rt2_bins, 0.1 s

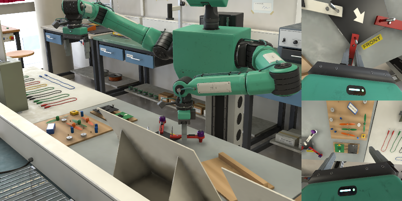R 536 -414 326, 0 0 -100, 0 -100 0, 110. L 483 103 29, 0 0 -100, -86 -51 0, 17. Base. Camera 1688 825 680, -76 -56 -33, -58 81 -4

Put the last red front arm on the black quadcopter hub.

0 128 128 128 128 128 128 0 128 128 128 128 128 128 255 128 128 128
